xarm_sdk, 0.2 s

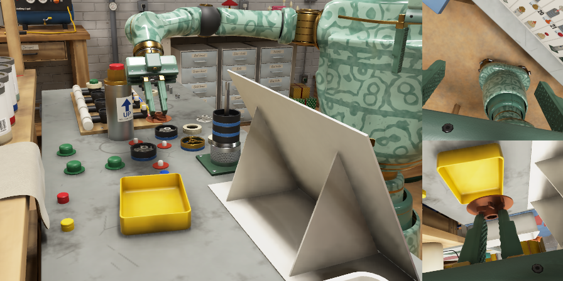R 687 -271 177, 36 58 -73, -85 52 0, 15. L 526 220 305, 0 0 -100, 0 -100 0, 110. Base. Camera 1263 372 430, -71 -61 -36, -65 76 1
right.set_servo_cartesian([687.3, -270.9, 176.8, 179.9, 43.4, -121.7])
right.set_gripper_position(119)
left.set_servo_cartesian([526.2, 219.9, 305.3, -180.0, 0.0, 0.0])
left.set_gripper_position(850)
base.move(0.0, 0.0, 0.0)

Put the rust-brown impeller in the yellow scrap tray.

right.set_servo_cartesian([723.6, -255.8, 141.0, 180.7, 43.8, -128.3])
right.set_gripper_position(2)
left.set_servo_cartesian([526.0, 219.9, 305.4, -180.0, 0.0, 0.0])
